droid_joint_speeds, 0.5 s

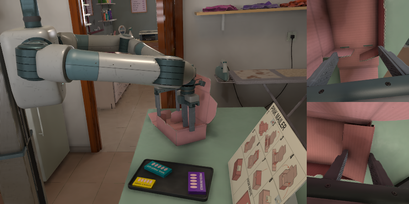R joints 83 22 -100 84 84 -78 57, 658 -95 77, 1 -3 -100, 12 -99 3, 52. L joints 85 26 -102 94 83 -76 -11, 626 109 85, 2 0 -100, -98 -19 -2, 105. Torso joints 795. Base. Camera 228 -1166 610, 23 92 -33, 96 -26 -6

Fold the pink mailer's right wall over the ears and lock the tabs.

[0.00, 0.00, -0.01, 0.04, -0.03, 0.00, 0.02, 0.50, -0.04, 0.00, -0.01, -0.01, 0.00, 0.00, 0.00, 0.18, 0.000, 0.000, 0.000, -0.002]
